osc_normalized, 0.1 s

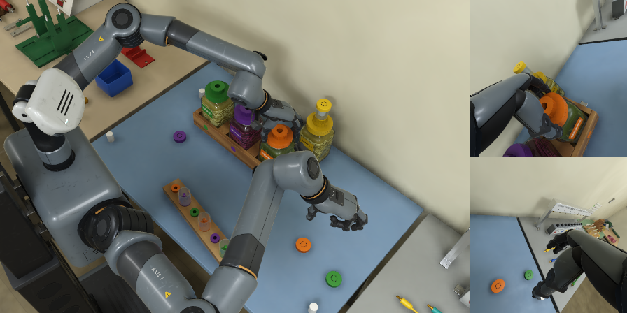R 499 -420 251, -1 0 -100, 71 -70 -1, 85, tips 17 -4 124, 28 97 125, 6 98 124, -13 40 66. L 605 -107 166, 0 -2 -100, -94 33 -1, 70, tips 16 -2 123, 27 -88 125, 6 -90 124, -13 -40 62. Base. Camera -1 -706 1207, 35 47 -81, 81 -58 1

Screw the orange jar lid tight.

[0.000, 0.000, 0.000, 0.000, 0.000, 0.000, -0.78, 0.000, 0.000, 0.000, 0.000, 0.000, 0.000, 0.000, 0.000, 0.000, 0.000, 0.000, 0.000, 0.003, 0.003, 0.002, -0.003, -0.001, -0.062, -0.15, 0.000, 0.000, 0.000, 0.000, 0.000, 0.000, 0.000, 0.000, 0.000, 0.000, 0.000, -0.009, 0.000, 0.000, 0.000]
